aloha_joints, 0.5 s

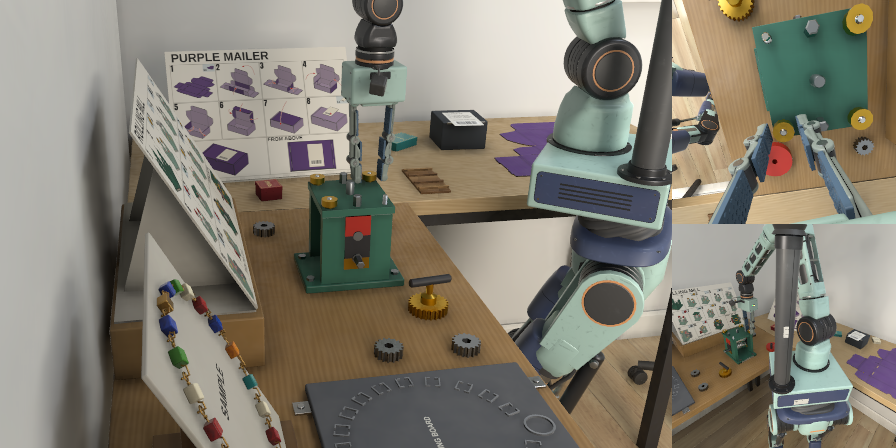R joints -29 18 11 117 -5 45 -90, 358 258 173, 0 0 -100, 74 67 0, 35. Torso joints 388. Base. Camera -116 1446 633, 37 -83 -41, -91 -42 3
[-0.501, 0.318, 0.191, 2.037, -0.084, 0.791, -1.568, 0.25, 0.388, 0.000, 0.000, 0.000]

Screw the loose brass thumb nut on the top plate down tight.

[-0.354, 0.338, 0.363, 2.029, -0.164, 0.807, -2.499, 0.25, 0.388, 0.000, 0.000, 0.000]
